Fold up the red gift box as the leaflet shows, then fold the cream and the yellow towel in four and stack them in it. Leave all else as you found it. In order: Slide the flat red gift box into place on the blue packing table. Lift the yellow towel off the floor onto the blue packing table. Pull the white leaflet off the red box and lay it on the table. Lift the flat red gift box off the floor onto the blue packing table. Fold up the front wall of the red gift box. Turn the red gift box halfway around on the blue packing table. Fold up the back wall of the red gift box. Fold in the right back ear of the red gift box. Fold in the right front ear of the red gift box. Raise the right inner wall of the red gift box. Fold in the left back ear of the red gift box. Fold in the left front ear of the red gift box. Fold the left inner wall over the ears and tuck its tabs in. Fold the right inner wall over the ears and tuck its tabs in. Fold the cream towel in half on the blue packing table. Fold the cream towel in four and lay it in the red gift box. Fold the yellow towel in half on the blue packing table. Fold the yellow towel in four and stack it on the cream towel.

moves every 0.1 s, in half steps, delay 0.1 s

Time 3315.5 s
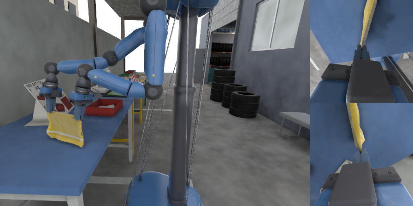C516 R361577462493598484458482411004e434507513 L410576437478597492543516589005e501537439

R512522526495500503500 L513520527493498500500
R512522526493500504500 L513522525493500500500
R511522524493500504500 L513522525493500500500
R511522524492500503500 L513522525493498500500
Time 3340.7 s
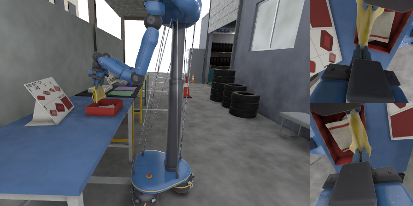C516 R388558586479597485402479500008e466533627 L388558559480597514598520499011e471534536

L499500491500498500500 B500492499
hold
hold
hold
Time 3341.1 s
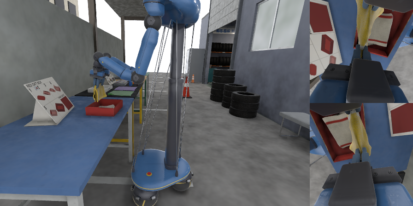C516 R388558589479597485402479500008e466533629 L387558562480597515598520499011e471534538

hold
hold
R499500503 L499500503500500500500
R498502501499500503500 L498502501499500503500
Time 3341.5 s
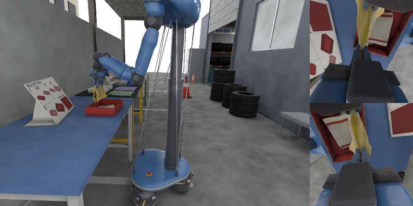C516 R388558588479597486402479500008e466533629 L387558561480597515598520499011e471534538

R497504499500498507500 L498504497500498507500
R494506499500498512500 L497506495500498512500
R492508498500498514500 L497508495500496514500
R490510499500496519500 L495510496497496518500
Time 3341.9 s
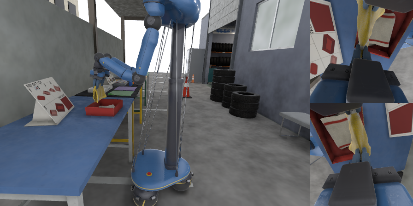C516 R387559588474595485404474500008e469534630 L387560561475596515597526500011e475535538

R488512500499496522500 L493510497497496521500
R488514500501496523500 L491512496498496523500
R487514499501498523500 L492514495499496524500
R489516498501498523500 L494514494499496524500
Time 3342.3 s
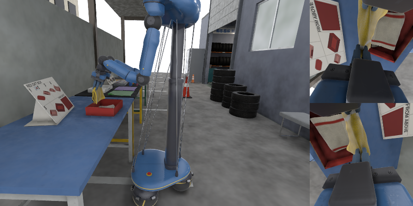C516 R384562588460590484409459497008e475536633 L385562561460591513592540502011e483537536

R490516499501498523500 L492516495499496524500
R490518499499498524500 L492518495498496523500
R491522501499498524500 L493520497498498523500
R491524501499498524500 L493524497497498525500
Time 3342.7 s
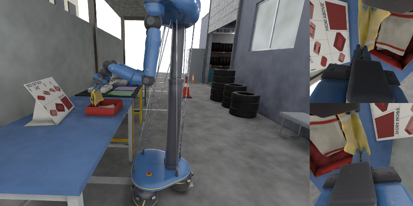C516 R382566587446582482417444496008e482537636 L383566560445583511583555504010e492537534

R491526501501500523500 L493526497499498524500
R494522502501500521500 L496522498499500522500
R496520500499500517500 L496518498497500518500
R497514502500500514500 L496516498499500513500
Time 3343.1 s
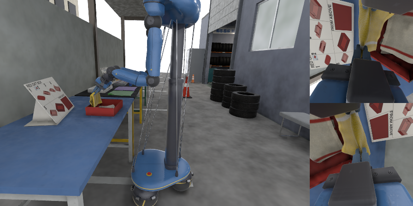C516 R381571587434573482426432495008e488537639 L382571560432573510573568504010e499537533

R497510502499500510500 L499512498499500510500
hold
R499502503
R499500503501502502500 L499500498
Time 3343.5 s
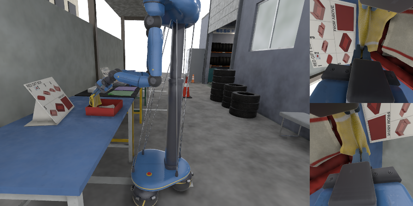C516 R380573587430569481430429496008e489537640 L382573560428569510570572504010e501537532

hold
hold
hold
hold
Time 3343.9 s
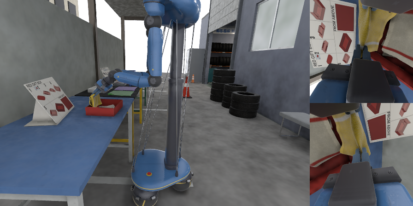C516 R380573587430569482430428496008e489537640 L382573560428569510570572504010e501537532

hold
hold
hold
R498502501503500501500 L500502496501498502500
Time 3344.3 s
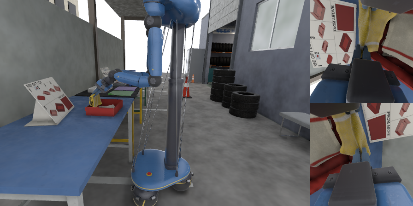C516 R380573587430569482430428496008e489537640 L382573560428569510570572504010e501537532

R497506499506500501500 L498506497503498501500
R494510499508502502500 L497512495503500501500
R496514498509502504500 L497516492506500501500
R503516498511500502500 L497520492508498502500
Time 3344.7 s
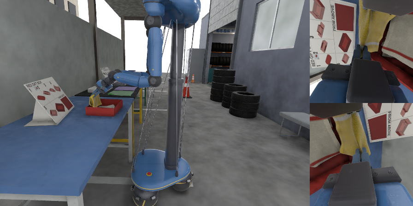C516 R380575587430569484430428494008e488537639 L381575560428569511570572505010e501537532

R511516498511500502500 L500522493508498502500
R517512501508500502500 L510520494508498502500
R523510502506500501500 L518516495507498500500
R525508503 L524514497
